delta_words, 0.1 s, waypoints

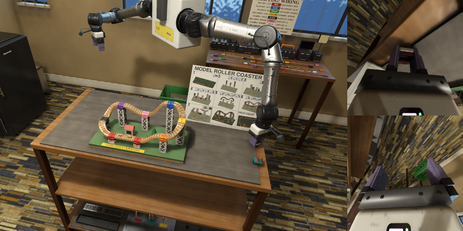R -469 574 1553, 0 100 0, -55 0 83, 94. L 452 755 864, -3 100 -1, -89 -3 -46, 27. Base. Camera 782, 4 58 81, 100 -6 0

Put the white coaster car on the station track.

R away 1 L left 1 up 2 away 1 close 27 B500500500
